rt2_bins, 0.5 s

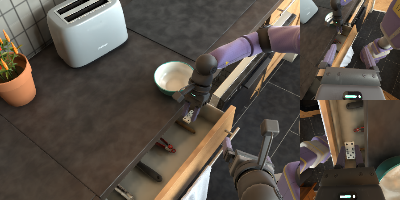R 357 -211 931, 31 31 -90, 71 -70 0, 23. L 295 69 1180, -16 -84 -52, -89 35 -28, 68. Camera 477 398 1792, 0 -62 -78, -99 10 -8

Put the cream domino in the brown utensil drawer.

0 127 130 96 123 133 128 255 128 128 128 128 128 128 0
